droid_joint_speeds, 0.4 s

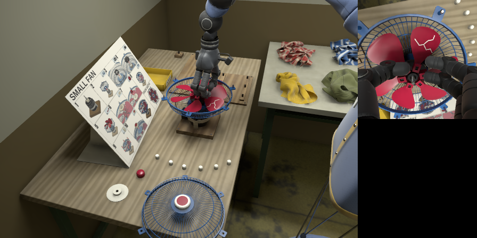R joints 123 34 -112 123 -69 21 96, 624 -98 167, 0 7 -100, 13 99 7, 24, tips 0 -24 159, 15 22 160, -15 22 160. Torso joints 621. Base. Camera 316 779 782, 35 -70 -62, -91 -41 -4

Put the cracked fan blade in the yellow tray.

[-0.06, 0.00, -0.02, 0.02, 0.02, -0.09, -0.01, 0.88, 0.000, 0.000, -0.002, 0.000, -0.005, 0.000, 0.000, -0.003, 0.000, 0.000, 0.000, 0.000, 0.000]
